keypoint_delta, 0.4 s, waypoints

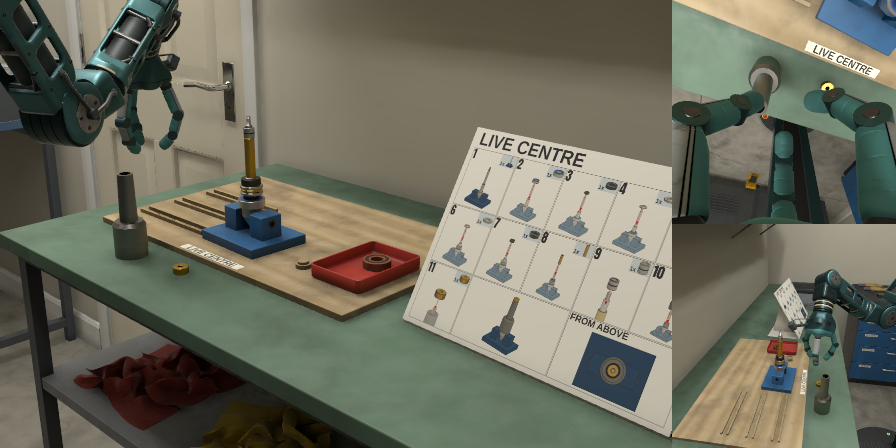R -324 349 1467, 0 100 0, 57 0 -82, 42, tips 0 -29 152, 25 15 153, -25 14 152. Camera 552, 0 32 95, 100 1 0

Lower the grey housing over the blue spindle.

R460538496496500503503500497t500500500i500500500m500500500
